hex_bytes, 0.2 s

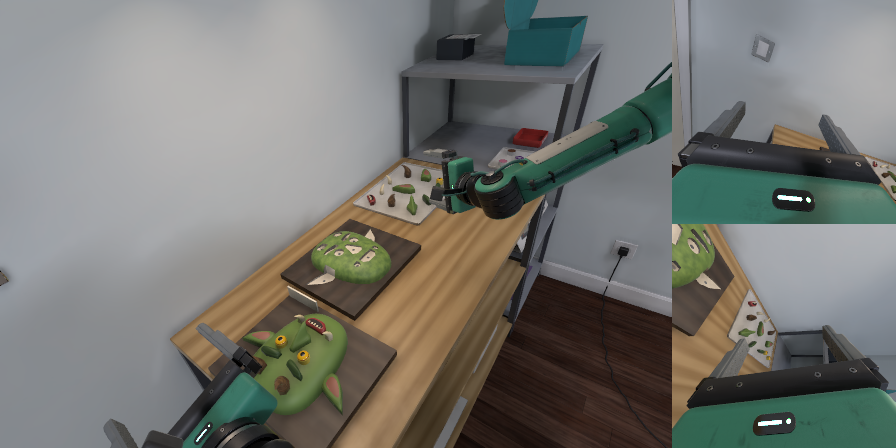R 181 421 757, -38 24 89, -9 -97 23, 110. L -226 328 213, -76 7 65, 62 -23 75, 110. Base. Camera 688, -7 57 82, 99 13 0

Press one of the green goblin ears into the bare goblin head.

8058017FF8008008000007FF7FB80280080080000077E5EE8CE
